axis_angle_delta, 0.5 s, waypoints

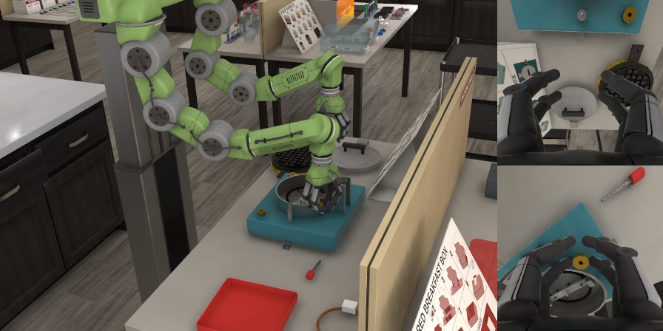R 542 -74 138, 0 0 -100, -57 -82 0, 8, tips 18 -13 145, 18 11 144, -18 20 147, -18 -18 147. L 446 269 201, 0 0 -100, -100 0 0, 58, tips 18 37 147, 18 -36 146, -18 -36 146, -18 37 147. Base. Camera 1061 -1465 1092, -42 77 -48, 89 44 -7

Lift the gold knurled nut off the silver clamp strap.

right position: 1.8 -2.8 -5.0; rotation: 0.00 -0.02 -1.00 15.1; gripper: 0.0; thumb: 0.0 1.2 -0.5; index: 0.0 -1.5 -0.8; middle: 0.0 -2.4 -1.0; ring: 0.0 2.4 -1.0
left position: 0.0 0.0 0.0; gripper: 5.8; thumb: 0.0 0.1 0.0; index: 0.0 0.0 0.0; middle: 0.0 0.0 0.0
base: 0.0 0.0 0.0
